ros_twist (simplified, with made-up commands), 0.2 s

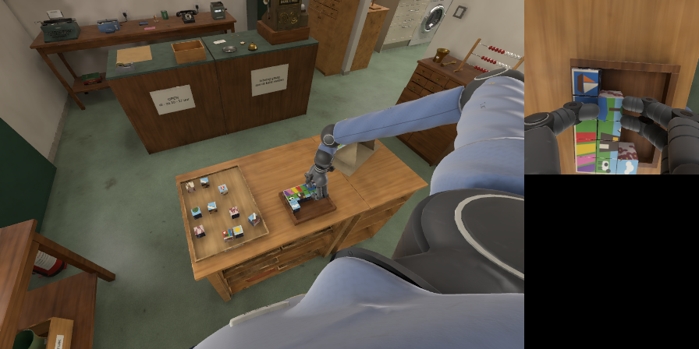R 562 -570 58, 1 0 -100, -99 11 -1, 32, tips 0 -30 159, 15 25 161, -15 25 161. Base. Head -28 50. Camera 123 -46 960, 56 -30 -77, -47 -88 0

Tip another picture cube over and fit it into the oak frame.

twist: {linear: {x: 0.000, y: 0.000, z: 0.000}, angular: {x: 0.00, y: 0.00, z: 0.00}}
gripper: {position: 0.033}
thumb: {thumb_x: 0.000, thumb_y: -0.030, thumb_z: 0.010}
index: {index_x: 0.000, index_y: 0.025, index_z: 0.007}
middle: {middle_x: 0.000, middle_y: 0.025, middle_z: 0.007}
cmd_vel: {linear: {x: 0.000, y: 0.000}, angular: {z: 0.00}}
head: {pan: 0.00, tilt: 0.00}
